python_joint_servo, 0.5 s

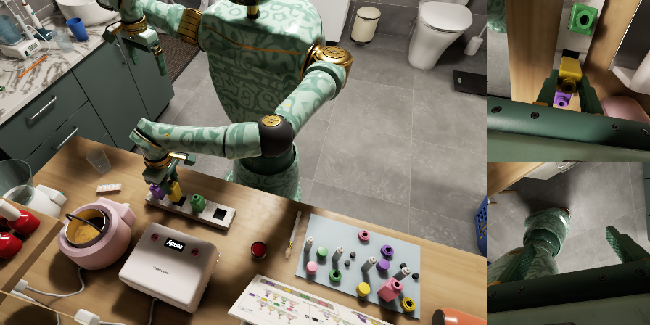R joints 148 74 -97 140 -99 130 -157, 289 -281 284, 0 0 -100, 0 -100 0, 110. L joints 105 4 -97 74 126 -102 23, 535 -24 110, 1 1 -100, 98 21 1, 32. Torso joints 251. Base. Camera 792 431 805, -50 -36 -79, -54 84 -4
right.servo_j([2.581, 1.289, -1.695, 2.451, -1.733, 2.265, -2.733])
right.gripper.move(0.110)
left.servo_j([1.828, 0.068, -1.689, 1.287, 2.202, -1.783, 0.410])
left.gripper.move(0.032)
torso.move(0.251)
base.move(0.000, 0.000, 0.000)

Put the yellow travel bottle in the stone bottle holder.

right.servo_j([2.580, 1.290, -1.696, 2.451, -1.733, 2.266, -2.734])
left.servo_j([1.805, 0.093, -1.696, 1.316, 2.171, -1.763, 0.405])
left.gripper.move(0.000)
